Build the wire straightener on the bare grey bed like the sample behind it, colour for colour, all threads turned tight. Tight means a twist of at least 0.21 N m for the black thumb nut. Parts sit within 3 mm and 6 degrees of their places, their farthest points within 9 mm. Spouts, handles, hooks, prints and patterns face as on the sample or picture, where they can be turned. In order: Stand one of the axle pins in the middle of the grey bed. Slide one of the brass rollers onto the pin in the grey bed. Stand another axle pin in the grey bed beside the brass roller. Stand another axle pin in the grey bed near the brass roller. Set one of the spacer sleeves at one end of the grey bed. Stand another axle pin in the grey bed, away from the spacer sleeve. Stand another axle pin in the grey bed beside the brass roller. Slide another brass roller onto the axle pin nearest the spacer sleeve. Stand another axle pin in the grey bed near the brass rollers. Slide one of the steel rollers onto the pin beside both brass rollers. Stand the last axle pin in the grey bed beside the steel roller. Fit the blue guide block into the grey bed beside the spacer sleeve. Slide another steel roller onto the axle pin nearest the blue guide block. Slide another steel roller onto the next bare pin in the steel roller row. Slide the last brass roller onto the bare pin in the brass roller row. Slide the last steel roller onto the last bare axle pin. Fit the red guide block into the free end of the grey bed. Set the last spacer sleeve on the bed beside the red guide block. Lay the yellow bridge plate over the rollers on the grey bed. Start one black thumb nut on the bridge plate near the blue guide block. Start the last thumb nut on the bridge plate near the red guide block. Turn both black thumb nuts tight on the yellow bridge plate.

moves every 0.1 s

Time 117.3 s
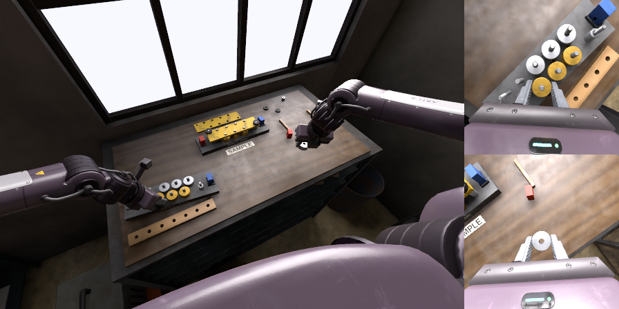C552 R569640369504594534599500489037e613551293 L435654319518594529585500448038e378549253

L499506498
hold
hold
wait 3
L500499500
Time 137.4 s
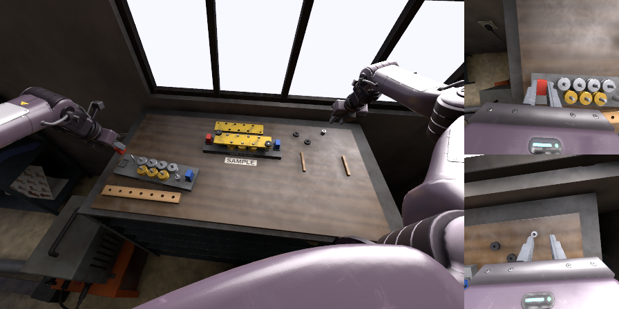C553 R613641403505594534599500485032e600553308 L392638365509594533596500473019e392546269

B500500513
hold
hold
hold
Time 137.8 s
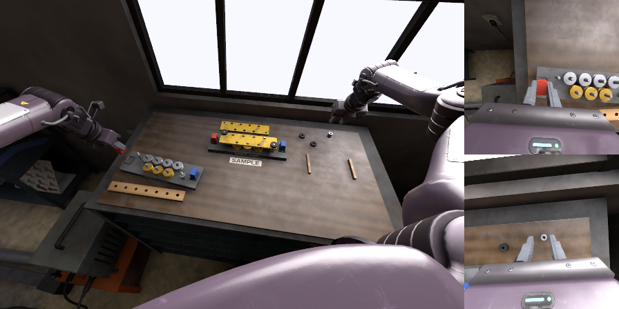C553 R613642403505594534599500485032e600553308 L392638365509594533596501473019e392546269

hold
hold
R499512497 L500514497
R501526497 L501529496
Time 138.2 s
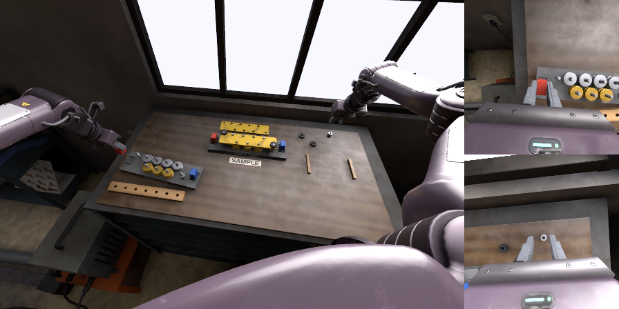C553 R613644403505594534599500485032e599554308 L392640365509594533596501473019e392548270

R501530497 L502531497
R500526498 L502523498501500499500
R500521497 L501514497
R499516496 L499506497
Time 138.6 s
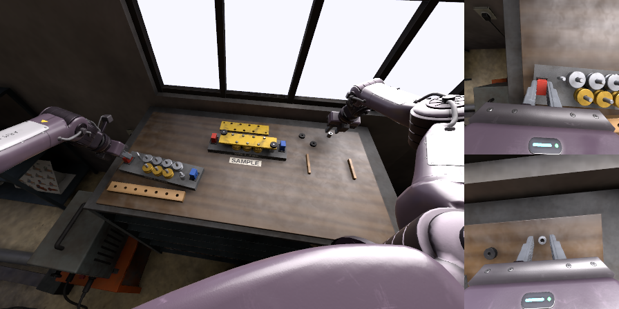C553 R613656403505594533599500485032e596560310 L392652364510594533596500473019e393554270

R499510497 L499503497
R499506498 L499503497
R499503498
hold
